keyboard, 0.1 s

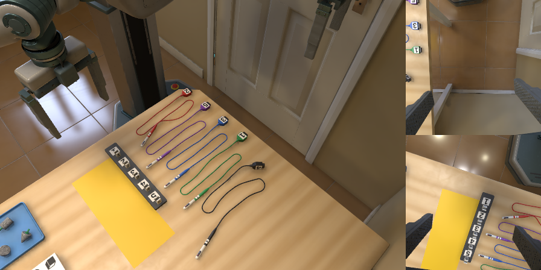R -285 552 452, 0 100 0, 62 0 78, 128. L 292 496 638, 0 100 0, 62 0 78, 128. Camera 1604, -1 82 58, 100 1 0

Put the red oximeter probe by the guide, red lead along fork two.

R> d2 f4 w2 e1
